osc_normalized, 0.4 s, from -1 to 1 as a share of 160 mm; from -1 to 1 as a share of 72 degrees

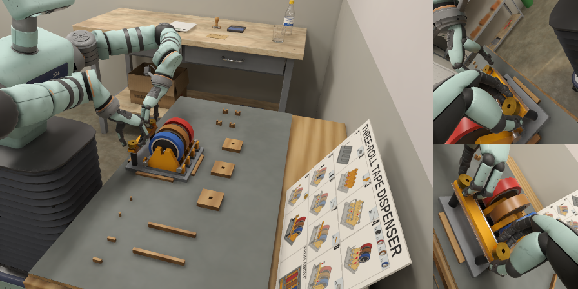R 444 -64 100, -1 -1 -100, 92 39 -1, 30, tips 11 18 104, 21 61 106, 5 61 105. L 446 67 99, 0 2 -100, 11 99 2, 30, tips 12 -17 105, 19 -60 105, 5 -60 105. Base. Camera 853 -788 621, -18 82 -54, 97 25 5

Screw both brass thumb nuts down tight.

[-0.002, -0.003, 0.003, 0.000, -0.004, 0.624, 0.24, 0.006, 0.002, 0.000, -0.007, 0.002, -0.006, 0.000, 0.000, 0.000, 0.004, -0.001, 0.000, 0.001, -0.007, 0.626, 0.25, 0.000, 0.000, 0.000, 0.000, 0.000, 0.000, 0.007, -0.004, 0.000, 0.000, 0.000, 0.000]
